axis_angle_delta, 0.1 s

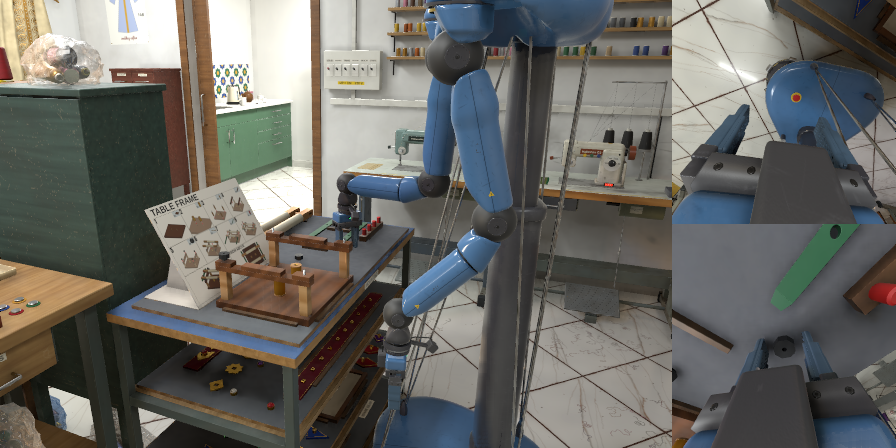R 376 -356 806, 0 0 -100, -81 -58 0, 50. L 176 216 623, 0 0 -100, 0 -100 0, 94. Base. Camera 154 1357 1436, 14 -94 -30, -99 -15 0

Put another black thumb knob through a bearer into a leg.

right position: -0.1 0.0 0.0; rotation: 0.11 -0.99 0.12 0.2; gripper: 1.0
base: 0.0 0.0 0.0
